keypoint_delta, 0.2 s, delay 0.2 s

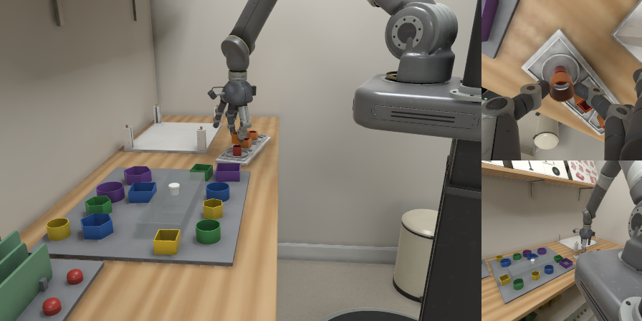R -15 377 1294, -2 100 4, -44 -5 89, 34, tips 0 -30 176, 30 108 169, 0 28 178, -30 109 169. Camera 472, 0 35 94, 100 1 0

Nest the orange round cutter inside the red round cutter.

R500503500493499514507501487t500504499i500501500m500494498r500500500
